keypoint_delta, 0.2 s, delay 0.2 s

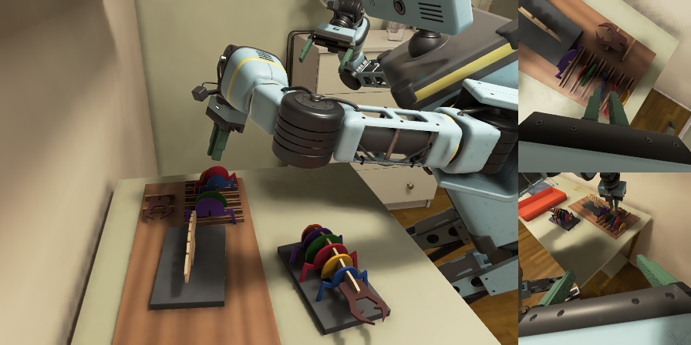R 181 251 1098, -44 60 -66, -87 -13 47, 110. L -99 390 789, -29 94 -16, -47 0 88, 16. Base. Camera 519, 0 49 87, 100 -1 0

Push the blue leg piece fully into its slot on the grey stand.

R500500500 L500534500501501499502501499 B500500500
